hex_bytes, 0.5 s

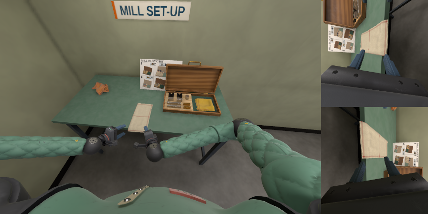R -94 648 367, -32 47 82, -14 -88 45, 55. L -252 648 381, 49 48 73, -20 88 -44, 55. Base. Head 3 47. Camera 1586, 0 74 68, 100 0 0

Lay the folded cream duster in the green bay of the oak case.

8A45EF9494F982B7A67EF7D7A25938B0E8148C2802800800800800800
